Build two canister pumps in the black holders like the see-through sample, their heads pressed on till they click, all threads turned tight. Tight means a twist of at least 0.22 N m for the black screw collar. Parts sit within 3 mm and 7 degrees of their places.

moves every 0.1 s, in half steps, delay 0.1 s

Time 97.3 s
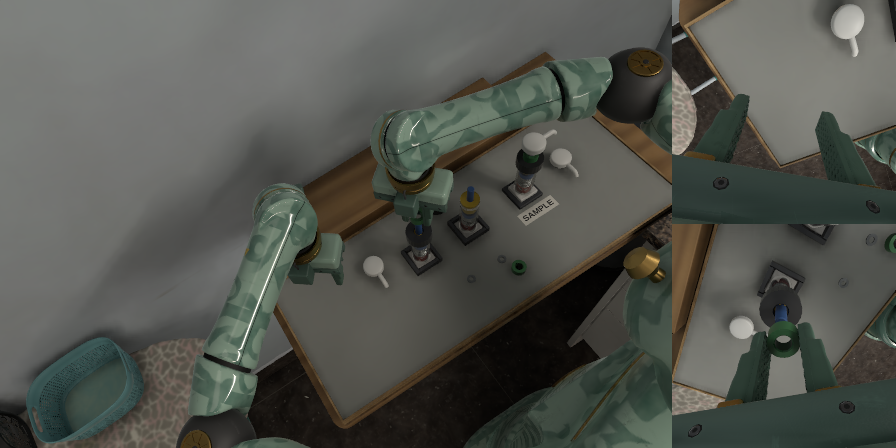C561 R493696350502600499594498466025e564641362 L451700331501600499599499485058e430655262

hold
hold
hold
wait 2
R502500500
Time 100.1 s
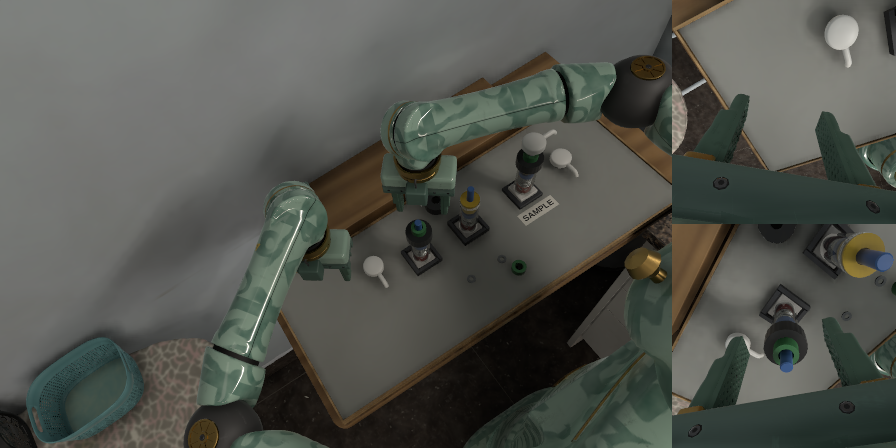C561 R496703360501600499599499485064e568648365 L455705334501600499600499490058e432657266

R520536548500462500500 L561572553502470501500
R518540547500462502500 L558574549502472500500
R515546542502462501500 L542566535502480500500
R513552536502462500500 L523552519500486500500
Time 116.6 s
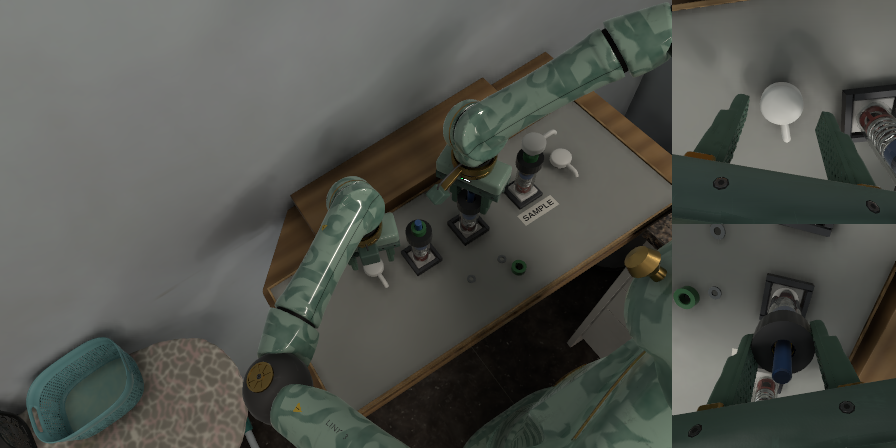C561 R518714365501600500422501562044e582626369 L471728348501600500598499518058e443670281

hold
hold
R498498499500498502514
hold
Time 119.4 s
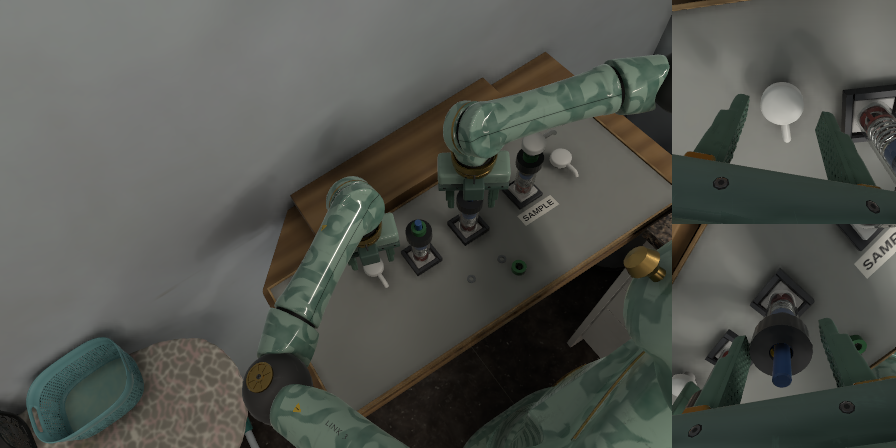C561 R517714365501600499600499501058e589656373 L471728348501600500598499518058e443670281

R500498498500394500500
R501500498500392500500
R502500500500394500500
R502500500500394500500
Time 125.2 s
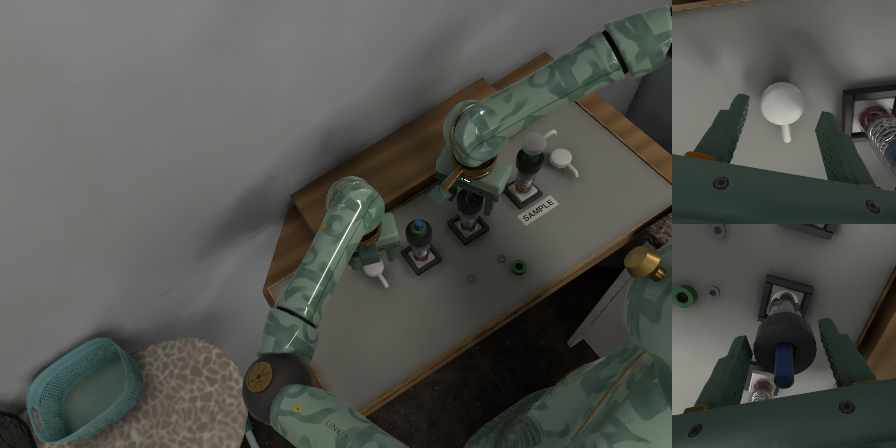C561 R517714365500600499416501554058e583628370 L471728348501600500598499518058e443669281

R500494500
R500470500
R501442498
R503424495500496500500
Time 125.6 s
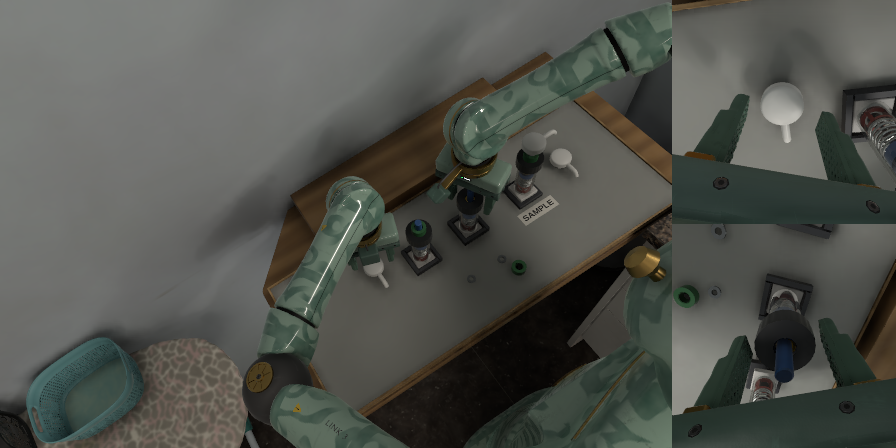C561 R517712365500600499416501555058e583626369 L471728348501600500598499518058e443669281

R508422492500488500486
R520448474500478500500
R534482456500472500500
R541508449500468500500
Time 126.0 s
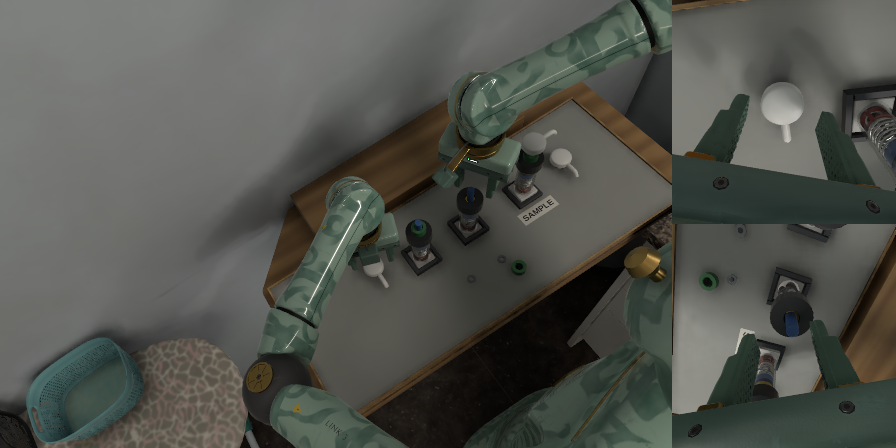C561 R520697361500600500410500544044e590617368 L471728348501600500598499518058e443669281

R541524449500464498500
R539536451500464498500
R536542456500464500500
R533548461500464500500
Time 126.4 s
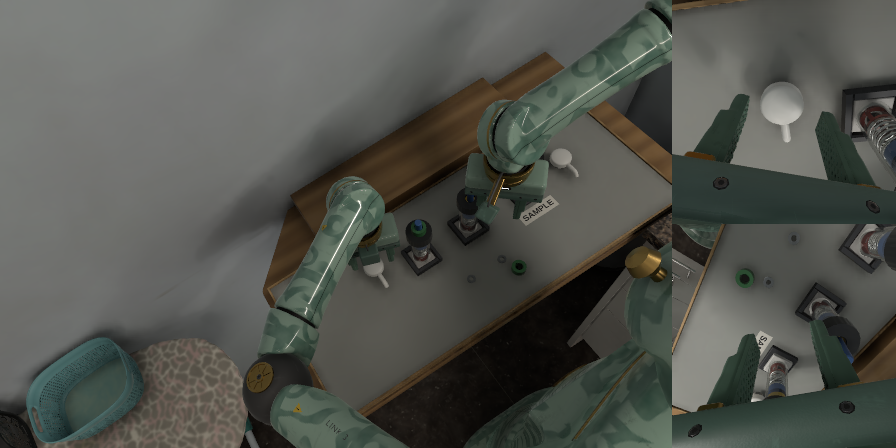C561 R528701351500600500402500522044e593618370 L471728348501600500598499518058e443669281

R529552466500464500500
R522558472500464500500
R517564477500464500500
R514572482500464498500
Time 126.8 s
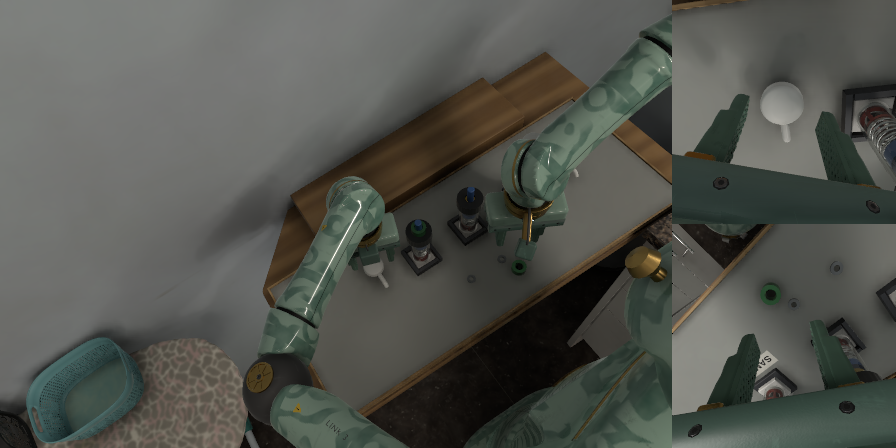C561 R534713344500600500400500494044e593626372 L471728348501600500598499518058e443669281

R510574489500466500500
R505564495500472500500
R503548497500482500500
R501526498500492500500
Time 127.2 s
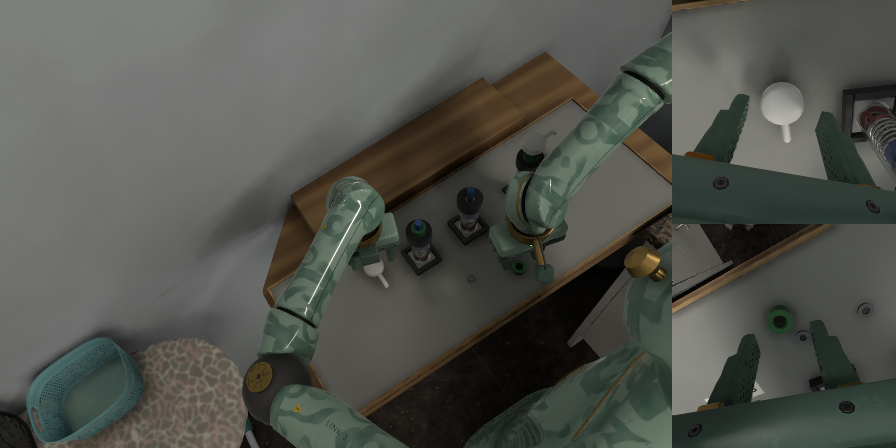C561 R536729341501600500405500469044e591638374 L471728348501600500598499518058e443669281

hold
hold
hold
R505508503
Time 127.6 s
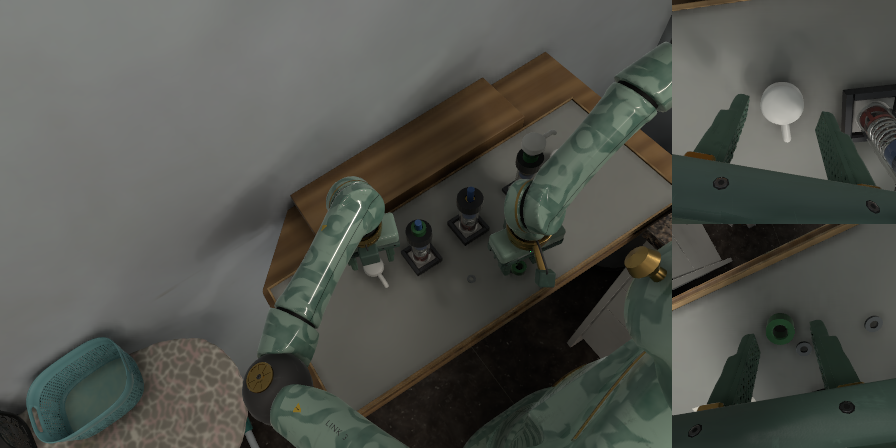C561 R537732341501600499406501466044e590641374 L471728348501600500598499518058e443669281

R507518504
R505524503
R502524500
R500516498
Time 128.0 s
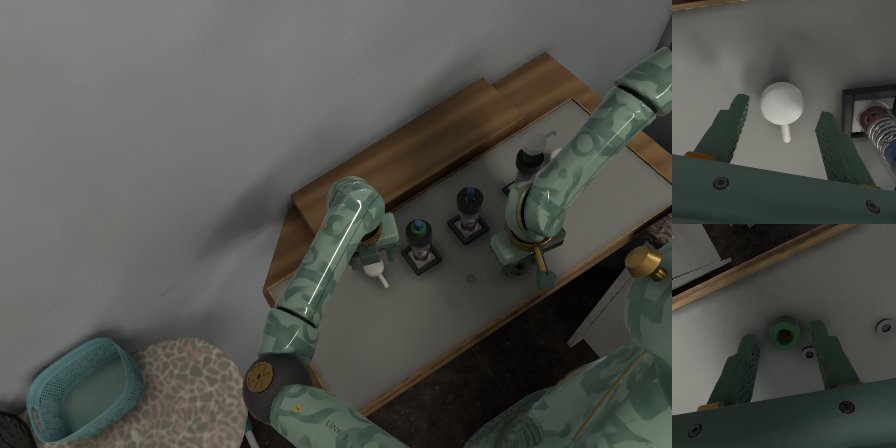C561 R537736342501600499406500466044e591643374 L471728348501600500598499518058e443669281

R500508500
hold
hold
R500498498500498500477
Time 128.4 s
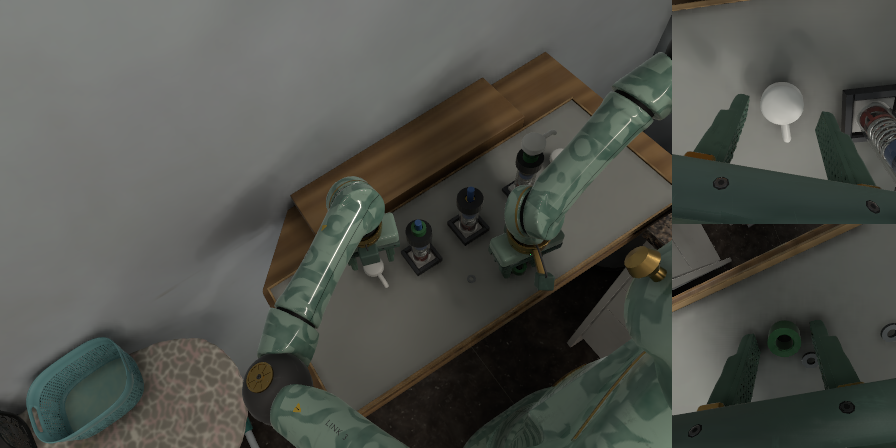C561 R537738342501600499406500466044e591645374 L471728348501600500598499518058e443669281

hold
hold
R502500500
R502494500
R500468500500500500496
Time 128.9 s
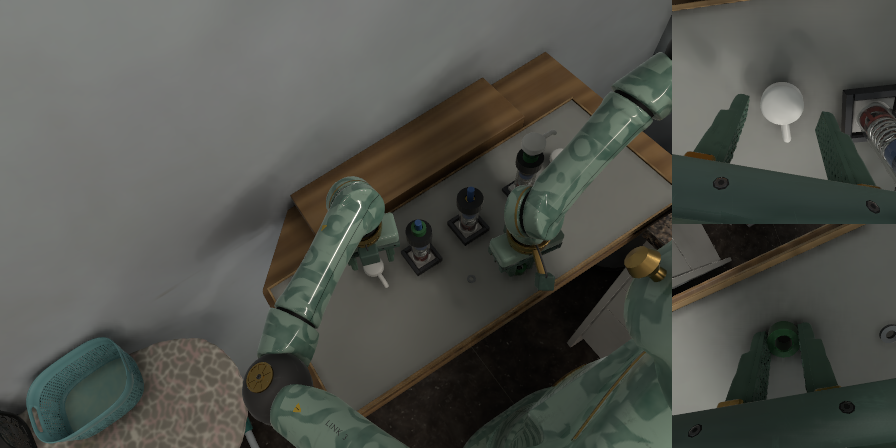C561 R537738342501600499406500465025e590645374 L471728348501600500598499518058e443669281

R497438503500496502500
R492414508500492500500
R486400518500492500500
R474400529500492500500
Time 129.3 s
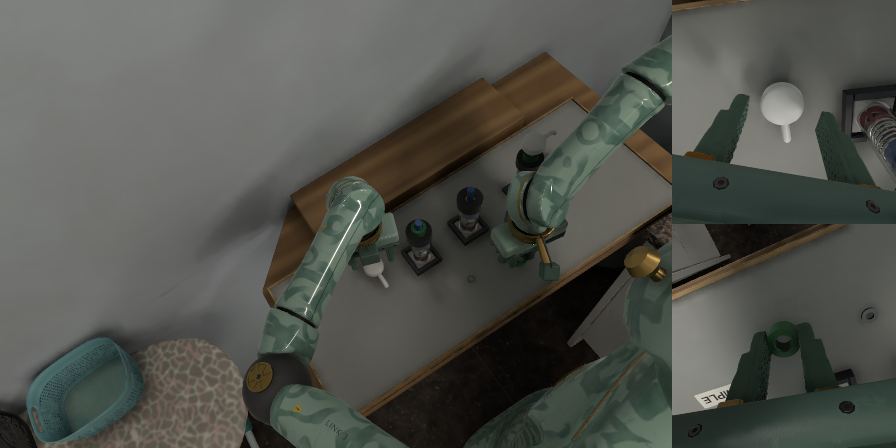C561 R536726343500600500407500462025e593636374 L471728348501600500598499518058e443669281

R465406540500490498500
R455416552500488498500
R447426561500490500500
R446438563500492500500
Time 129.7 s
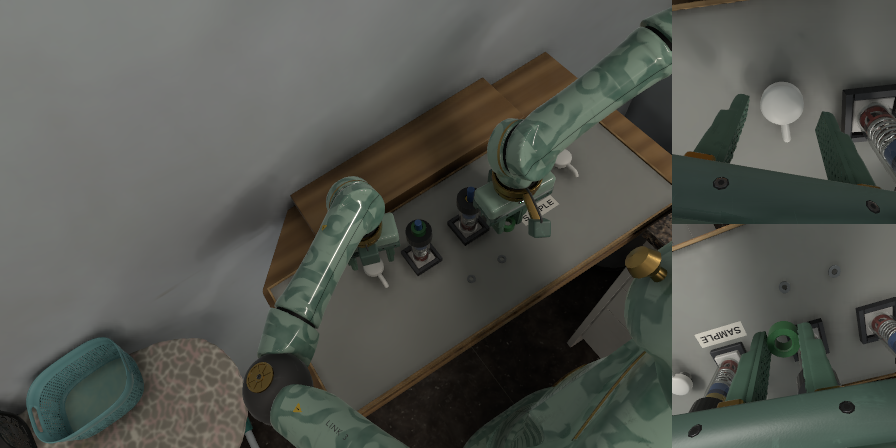C561 R529705352501600499411500455025e594625372 L471728348501600500598499518058e443669281

R448450563500492502500
R462478547502494501500
R478504526502496500500
R490510511
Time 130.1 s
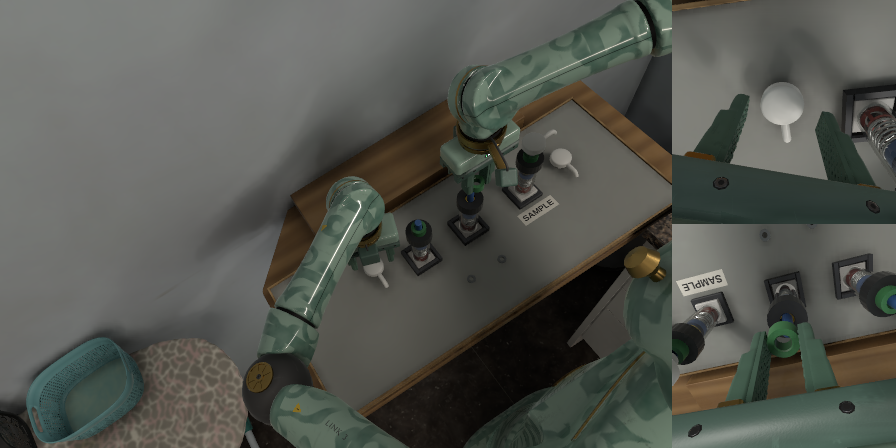C561 R518695364501600499413500450025e589623370 L471728348501600500598499518058e443669281

R499504502
hold
hold
R501512498 L498514499
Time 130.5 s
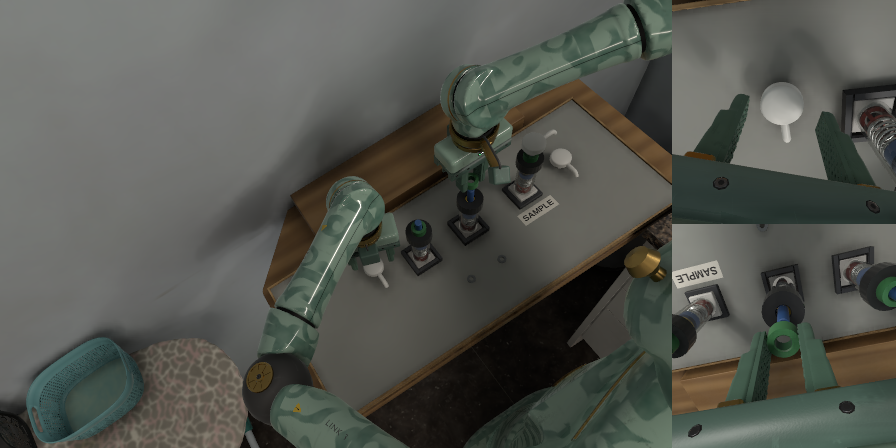C561 R517696366501600500414500449025e587624370 L471728348501600500598499517058e443669281

R503524495500500502500 L497526497
R503536495 L499520496
R502544500 L500508498
R500538500 L500512498
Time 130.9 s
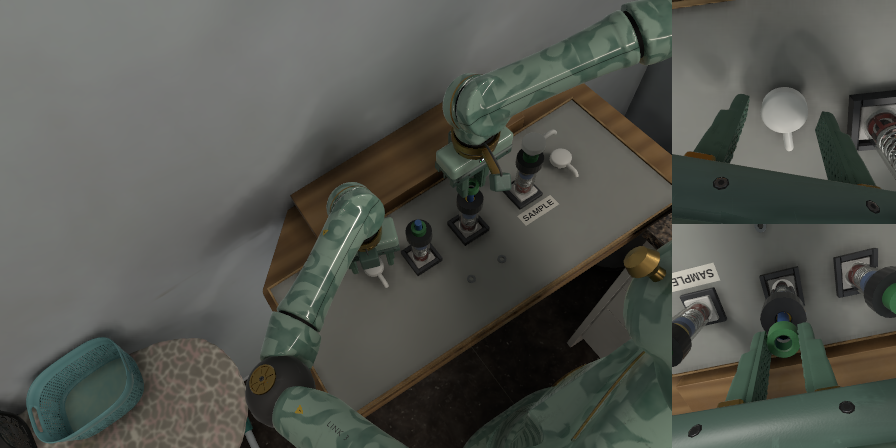C561 R517703365500600500414500449025e587629371 L470732348501600500598499518058e444672280

R500528500 L500518500
R500516500 L500516500
R502508500 L502508500
R501502498
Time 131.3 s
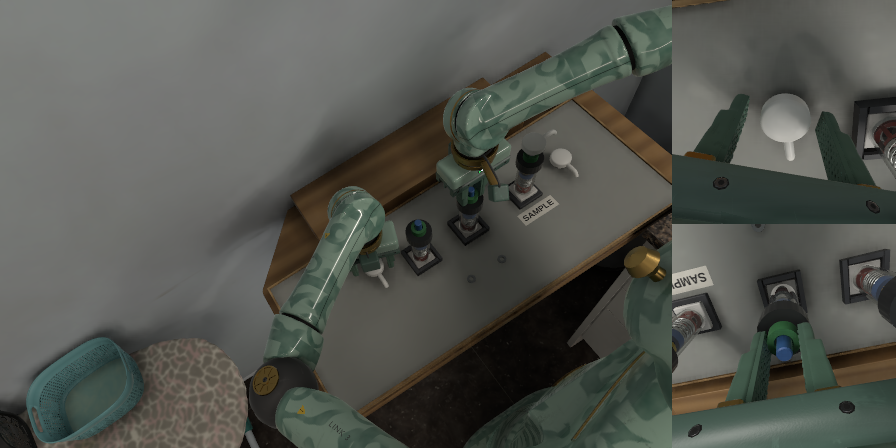C561 R517708365500600500414500449025e587631372 L470735348501600499598499518058e445674280

hold
R500500500500500500513 L500498498500500500460
L500498498500500500460
L500500500500500500460
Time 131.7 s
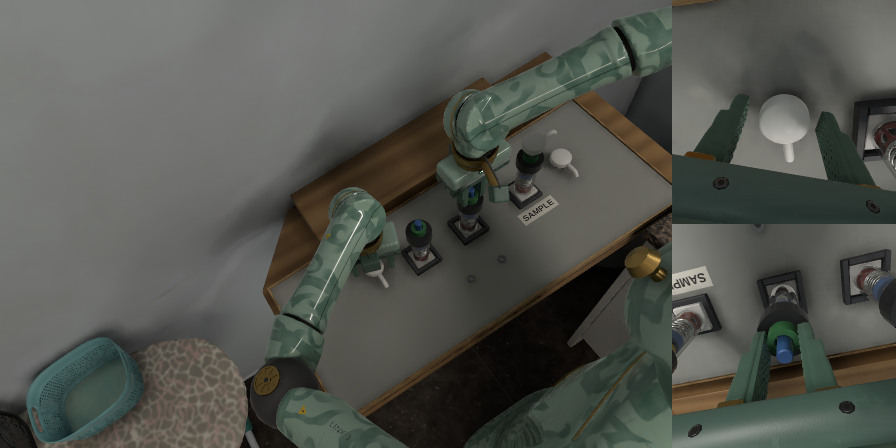C561 R517709365500600500414500449037e587631372 L470735348501600500598499518040e445674280

L500500500500500500490
R500494498 L500496500500500500490
R500472498 L500474500500500500490
R504452499 L500452500500496500500
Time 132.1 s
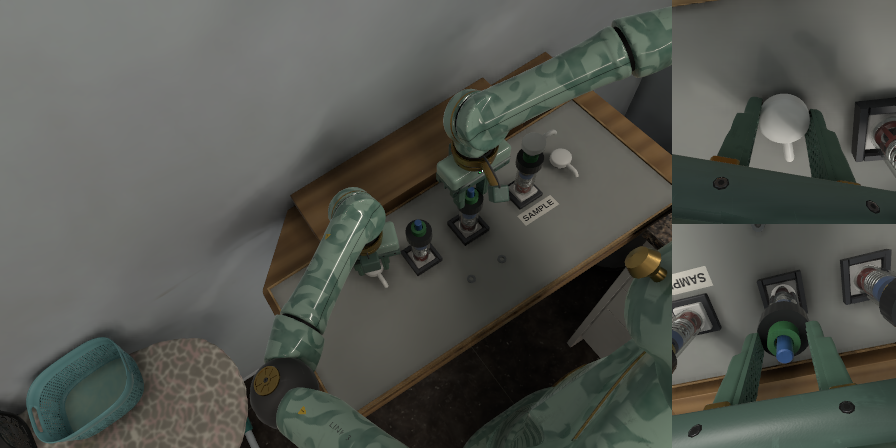C561 R517708365500600500414500449038e587631372 L470735348501600499598499518037e445673280

R516454496502498500500 L501444498500484500500
R532468494504496501520 L503448497500472500500
R556492492505494505500 L502452500500466500500
R580516490507490504500 L504456501500464500500
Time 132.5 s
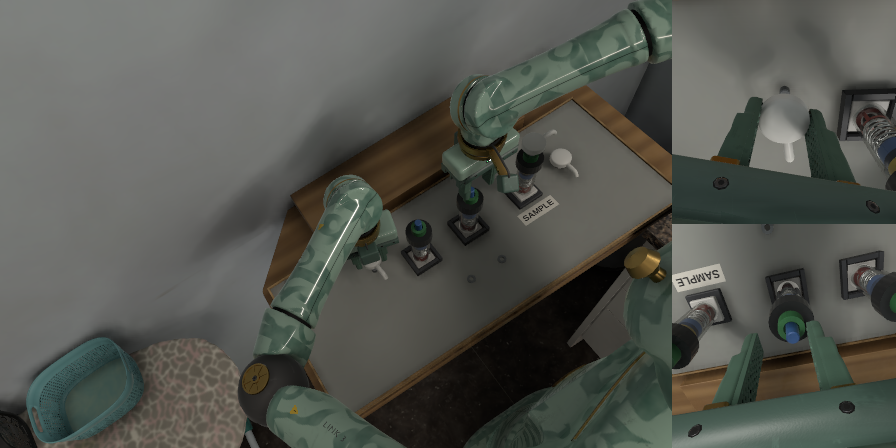C561 R522699365499600502415500448058e595625372 L470723347501600500595499532037e442665281

R594528489510488506500 L506458500500464500500
R595534491510486506500 L504458501500464500500
R592538504510486506500 L504458501500466500500
R588540521510486506500 L506460500498466500500
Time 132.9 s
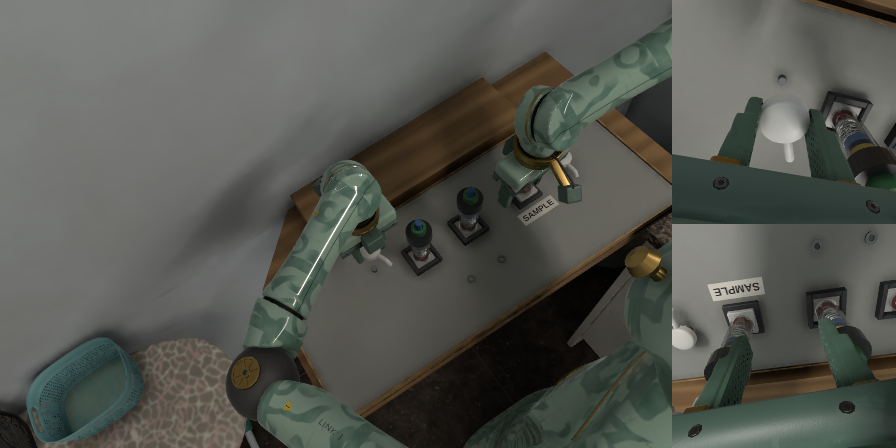C561 R539705363494600508419500441058e610627374 L471715348501600500584499554037e441660281

R579540544510486508500 L508462500498464500500
R568538563510484508500 L511462501500464500500
R553536579510486508500 L511462501500466500500
R542536586510486508500 L513464501500466498500
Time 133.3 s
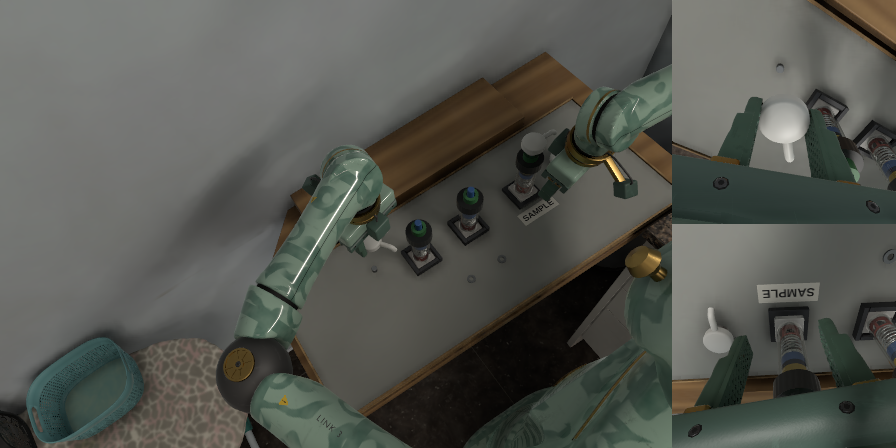C561 R557714372486598514427500432058e633637372 L473706348501600500566500575037e441653283

R538538587508488508500 L515464502500464498500
R533538582508488508500 L519466503500464500500
R523540560507492504500 L524468504500466500500
R512538532505496503500 L526472504500466500500
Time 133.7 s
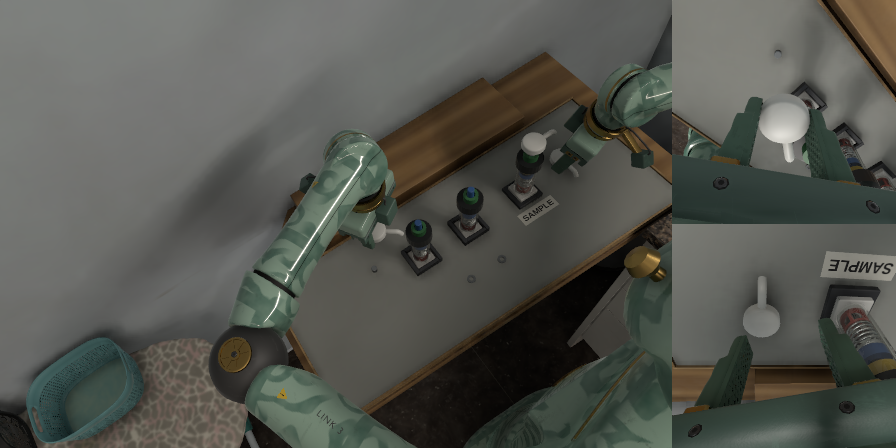C561 R565722391479596518434499425058e644644368 L476698349501600500544500590037e442646285

R503522514 L528476505500466500500
L533478506500466500500
L537482507500464500500
L541484506500464500500
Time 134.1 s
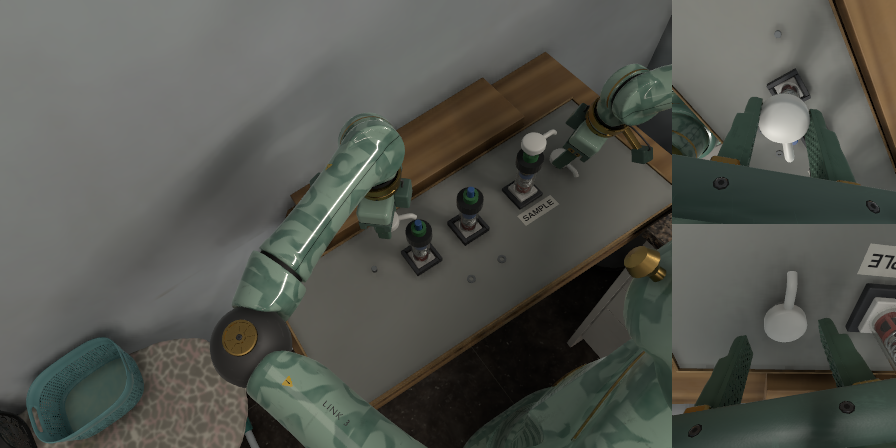C561 R567728395477595519436500423058e645647368 L483693350501600500519500598037e445639288

R500498498500498500500 L541488508500466500500
L541492508500466498500
L533506506500472498500
L521516503500480500500
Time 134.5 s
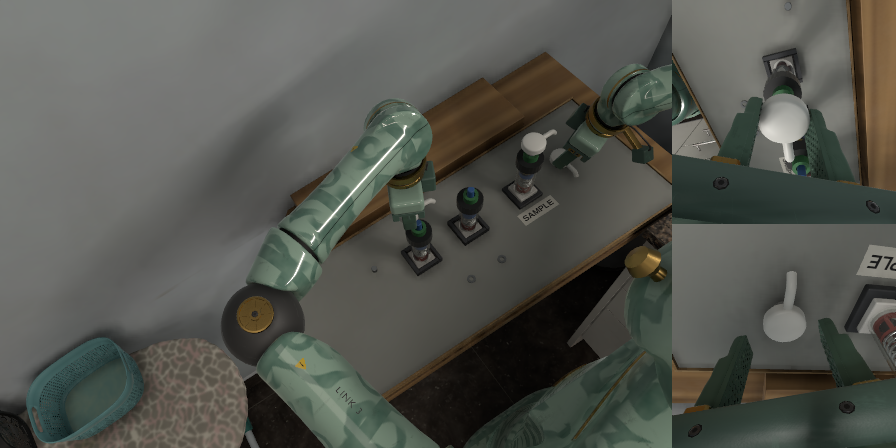C561 R567728395477595519436500423058e645647368 L492691352501600499492501600037e450634293

L511514501500490500500
hold
L501500498502500500500
hold
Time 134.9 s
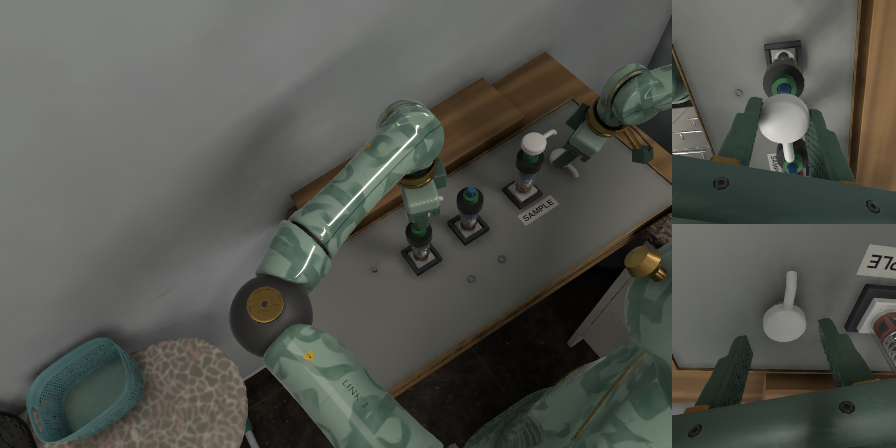C561 R567728395477595519436500423058e645647368 L495693353501600499482501598037e451635294

L500498500500500500500
hold
hold
L499510496
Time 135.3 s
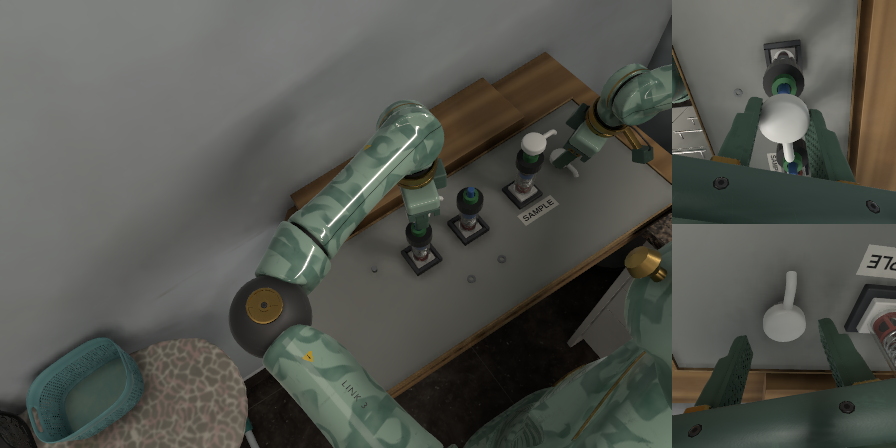C561 R567728395477595519436500423058e645647368 L495693353501600500482501598037e451635294

L497522497500500502500
L498526499
L500524498
L501518498
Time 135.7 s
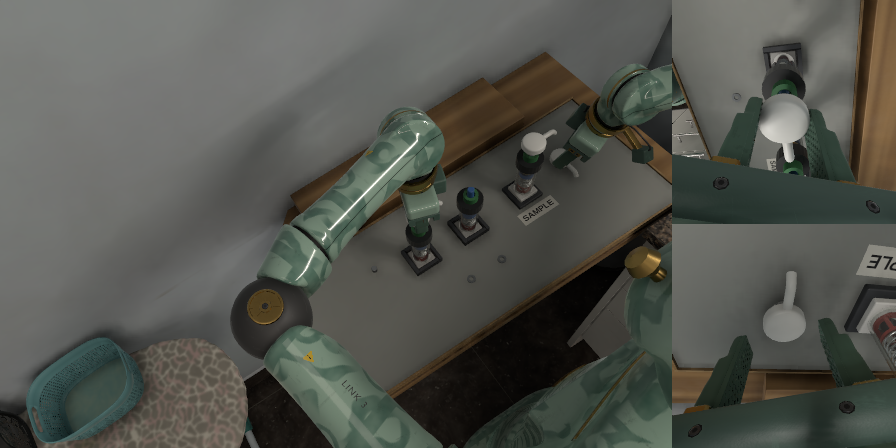C561 R567728395477595519436500423058e645647368 L494698352500600500482500598037e451638294

L501514498
hold
hold
L500520500
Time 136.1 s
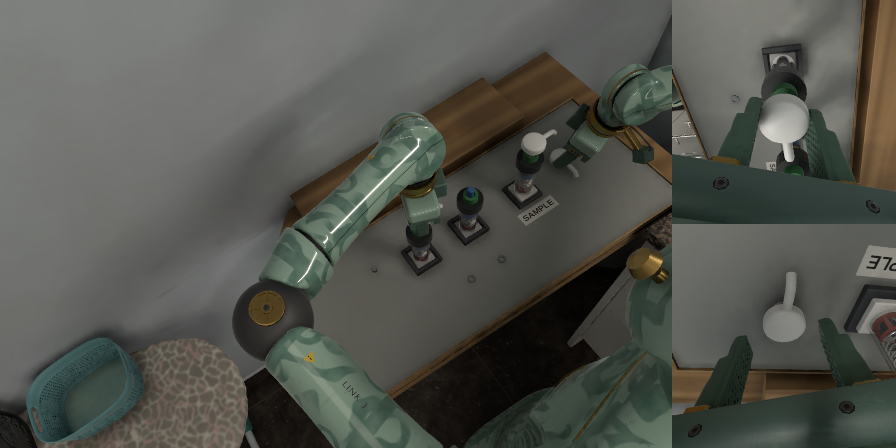C561 R567727395477595519436500423058e645647368 L494699352500600500482500598037e451638294

R500500500 L500528500
L500530498
L500532498
L500532498
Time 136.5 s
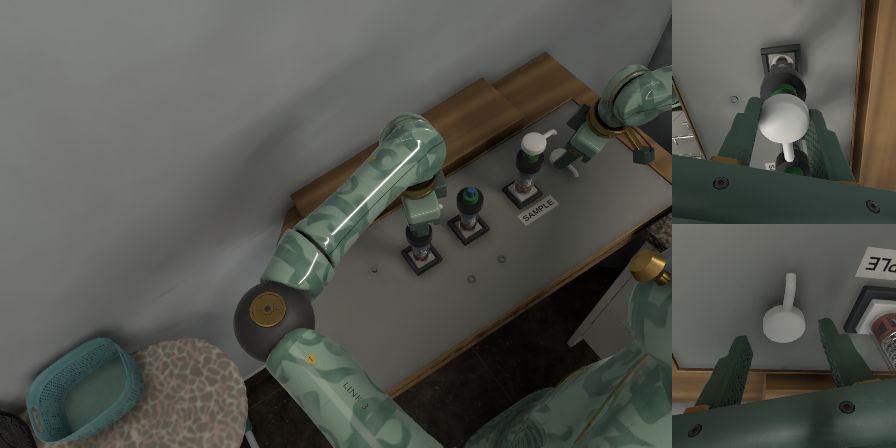C561 R567727394477595519436500423058e645647368 L494699352500600501482499598037e451639294

hold
hold
L500516498
L500502498498500499515
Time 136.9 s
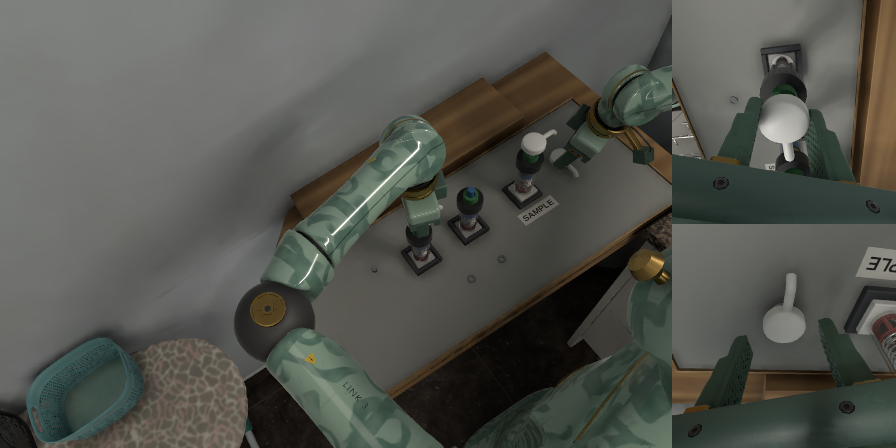C561 R567728395477595519436500423058e645647368 L494700352500600501482499598037e451639294

L500498498
hold
hold
L500496500
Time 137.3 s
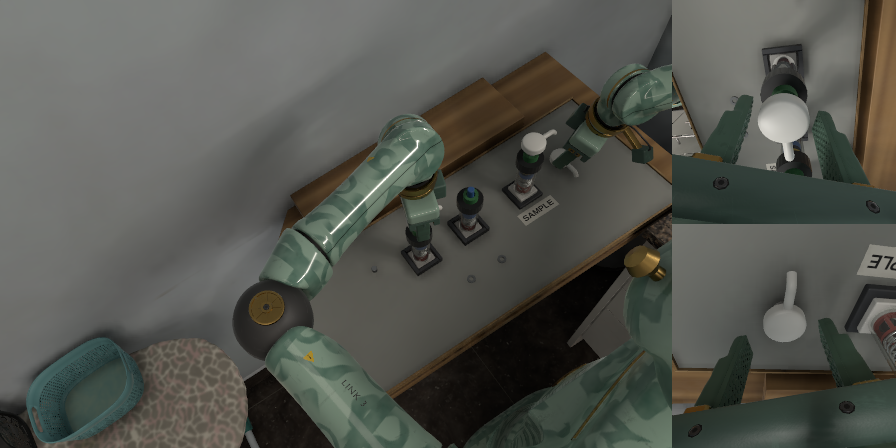C561 R567728395477595519436500423058e645647368 L494700352501600500482500598052e451639294

L500486500
L500472500
L500464498
L500462498
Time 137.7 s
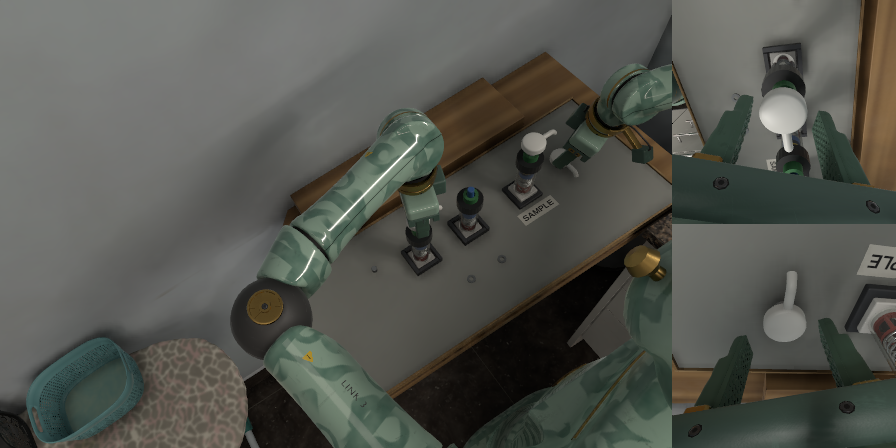C561 R567728395477595519436500423058e645647368 L494696352501600500482500598052e451637294

L500476498
hold
hold
L500500498500500500460
hold
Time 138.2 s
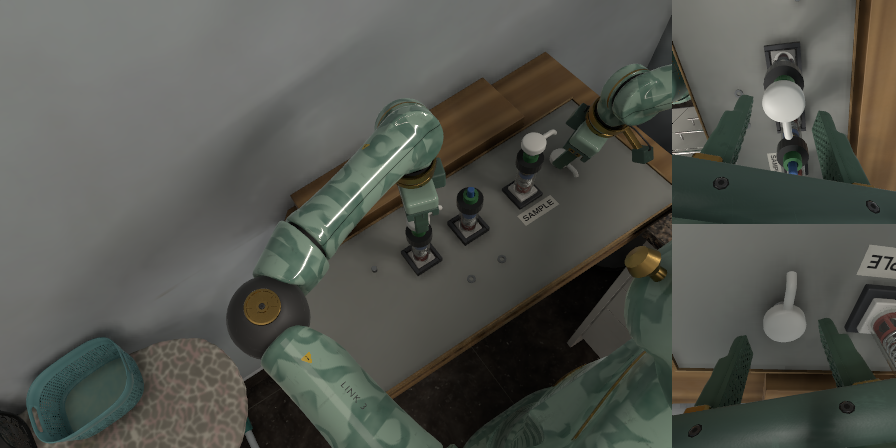C561 R567728395477595519436500423058e645647368 L494692352501600500482500598052e451634294

hold
hold
L502500500
L502510500
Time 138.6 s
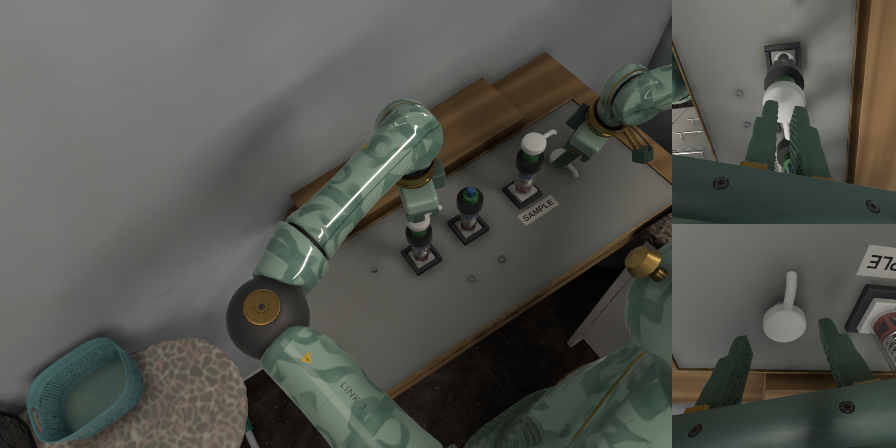C561 R567728395477595519436500423058e645647368 L494692352501600500482500598012e451634294

L500522500
L500524500
L500520500
L501518498
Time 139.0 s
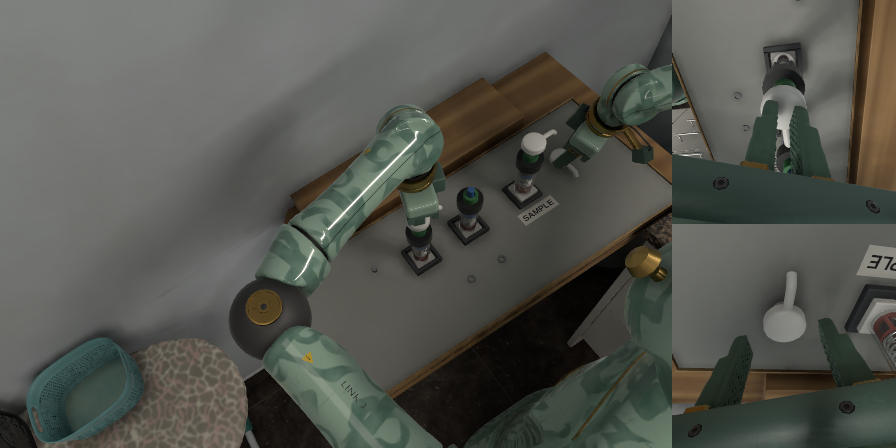C561 R567728395477595519436500423058e645647368 L494695352501600500482500598012e451636294

L500524498
L500528498
L498532499
hold
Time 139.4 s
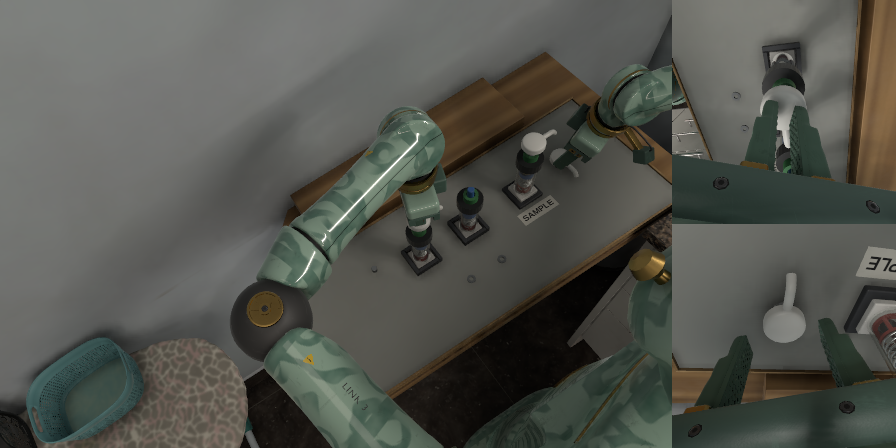C561 R567727395477595519436500423058e645647368 L494695352501600501482499598012e451636294

hold
R491508506
R484518510
R488520509
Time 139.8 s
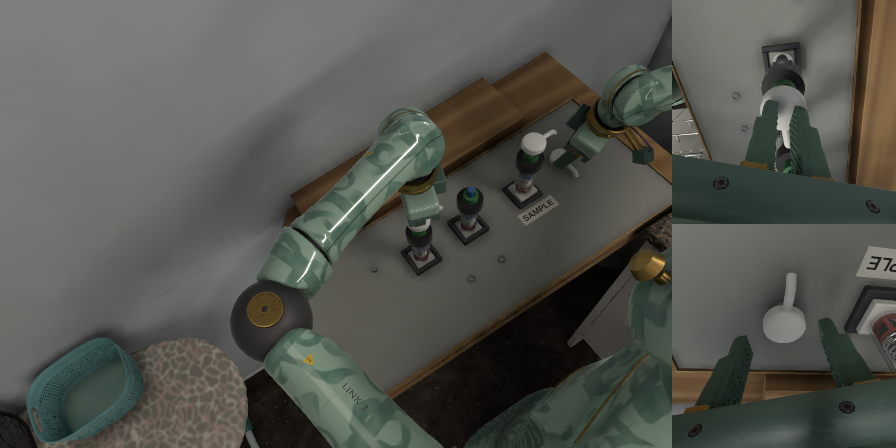C561 R566729395477595519436500423058e643648369 L494696352500600501482499598012e451637294

R495520505
R500522502
R499522502
R498516500
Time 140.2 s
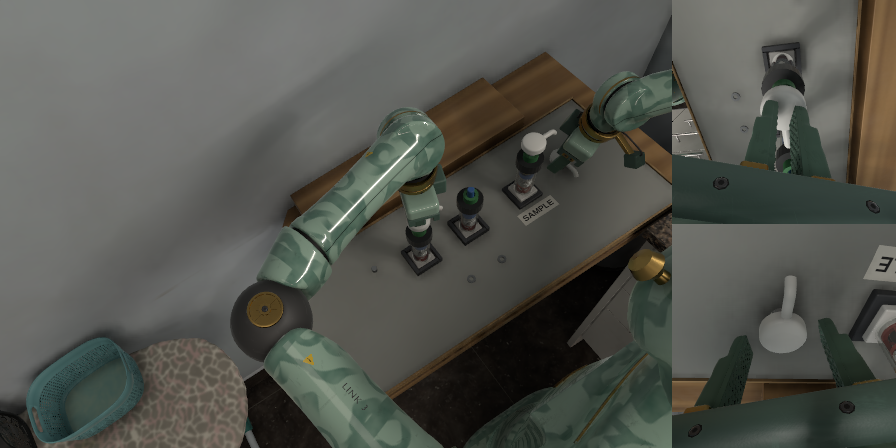C561 R565733396477595519436500423058e641649369 L494696352500600501482499598012e451637294

R498508500
R499504502
hold
R499500502
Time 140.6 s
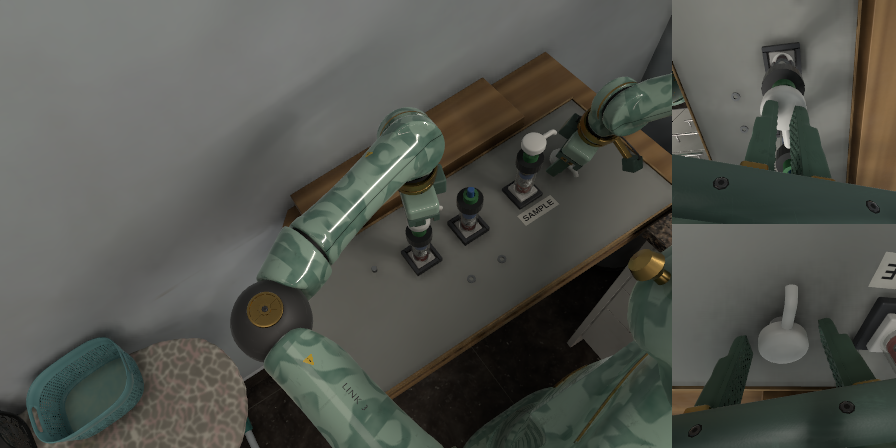C561 R565735396477595519436500423058e641650369 L494696352501600501482499598012e451637294

R499500502500500500460
R499500502500500500460
R499500502500500500460
R498500500500500500490
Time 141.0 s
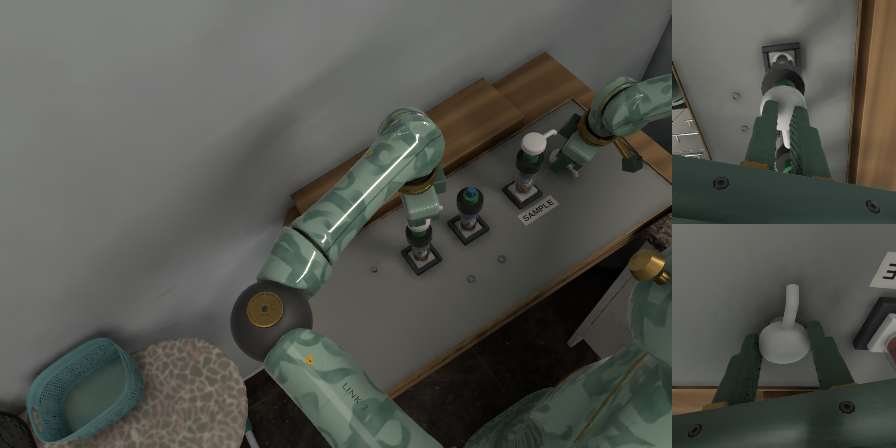C561 R565735396477595519436500423038e641650369 L494696352501600501482499598012e451637294

R498496500500500500490 L500524498
R499472502500500500490 L500506498
R499444502 L498482492498500499540
R500418500 L492464469500498500540
